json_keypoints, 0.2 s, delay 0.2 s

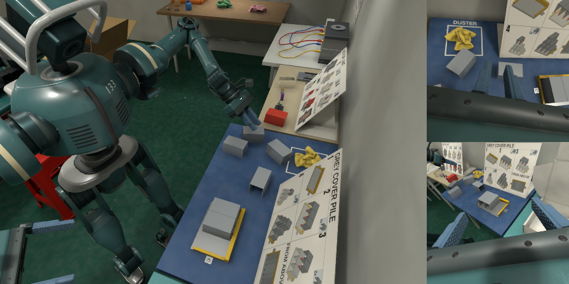R 328 -252 335, 49 80 -35, 86 -52 1, 110. L 390 396 236, 75 4 -67, 4 -100 -1, 22. Base. Camera 700 -232 826, -45 56 -70, 80 60 -4
{"right": {"points": [269.1, -348.0, 376.6, 272.0, -218.3, 334.2, 383.4, -285.4, 336.0]}, "left": {"points": [300.5, 391.8, 315.9, 390.8, 375.5, 235.9, 389.0, 417.3, 236.3]}, "base": [0.0, 0.0, 0.000]}

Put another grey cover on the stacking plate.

{"right": {"points": [269.0, -348.2, 376.4, 272.0, -218.5, 334.0, 383.3, -285.6, 335.8]}, "left": {"points": [300.5, 391.7, 316.0, 390.8, 375.4, 235.9, 389.0, 417.3, 236.3]}, "base": [-43.6, -9.4, 0.030]}
